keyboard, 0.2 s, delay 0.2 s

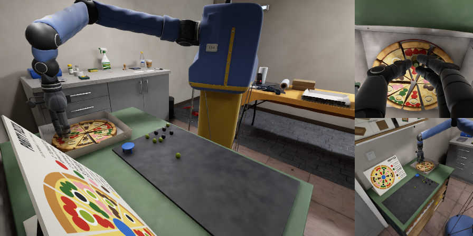R -465 344 608, -1 100 -1, -69 0 72, 7, tips 0 -15 176, 15 15 178, -15 15 178. Base. Camera 394, 1 41 91, 100 -2 0

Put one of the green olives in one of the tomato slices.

> r1 x3
